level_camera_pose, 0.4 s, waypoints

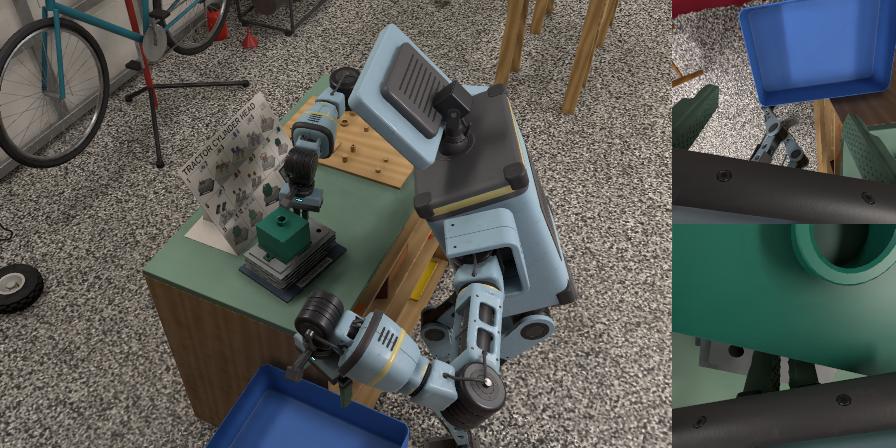R -144 1298 1310, -8 99 -9, -97 -6 22, 9. L -62 1142 714, 0 100 0, -66 0 75, 110. Base. Camera 1399, -3 70 71, 100 4 0
R464825578492599491403494522009 L484785428500600500434500575110 B500500500

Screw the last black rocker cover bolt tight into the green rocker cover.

R465825577492599491455504589000
